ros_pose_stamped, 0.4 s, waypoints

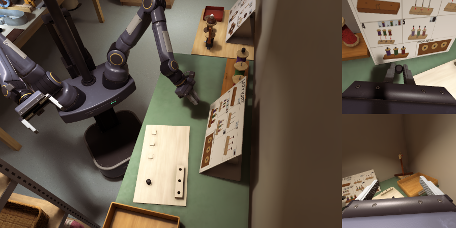R 432 -219 400, 94 32 -7, 32 -94 -9, 110. L 517 405 148, 58 32 -75, 48 -88 0, 21. Camera 1125 -69 1089, -52 28 -81, 54 84 -6
right_pose: {position: {x: 0.4317, y: -0.2194, z: 0.3995}, orientation: {x: -0.726, y: -0.088, z: -0.667, w: 0.142}}
right_gripper: {position: 0.1100}
left_pose: {position: {x: 0.5170, y: 0.4051, z: 0.1482}, orientation: {x: -0.907, y: -0.231, z: -0.341, w: 0.087}}
left_gripper: {position: 0.0209}

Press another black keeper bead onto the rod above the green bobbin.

right_pose: {position: {x: 0.4316, y: -0.2194, z: 0.3995}, orientation: {x: -0.727, y: -0.089, z: -0.667, w: 0.141}}
left_pose: {position: {x: 0.4776, y: 0.5455, z: 0.1807}, orientation: {x: -0.881, y: -0.319, z: -0.330, w: 0.119}}
left_gripper: {position: 0.0000}
